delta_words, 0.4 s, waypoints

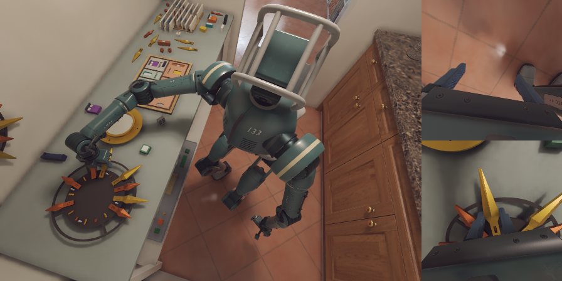R -431 812 307, -1 100 0, 100 1 -7, 33. L 387 1369 99, 1 100 0, -62 1 78, 110. Base. Camera 1664, 4 88 48, 100 -5 0

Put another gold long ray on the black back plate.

R down 5 open 10 L right 0
